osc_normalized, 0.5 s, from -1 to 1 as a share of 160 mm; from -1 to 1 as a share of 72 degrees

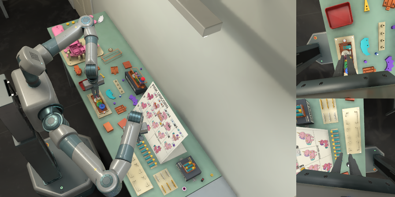R 436 -428 967, 0 0 -100, -97 26 0, 24. L 378 43 880, 0 0 -100, 100 0 0, 11. Base. Camera 101 -1072 2421, 31 49 -81, 88 -48 4

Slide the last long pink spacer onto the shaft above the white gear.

[0.000, 0.000, 0.000, 0.000, 0.000, 0.000, 0.63, 0.002, 0.000, -0.078, 0.000, 0.000, 0.000, 1.00, 0.000, 0.000, 0.000]
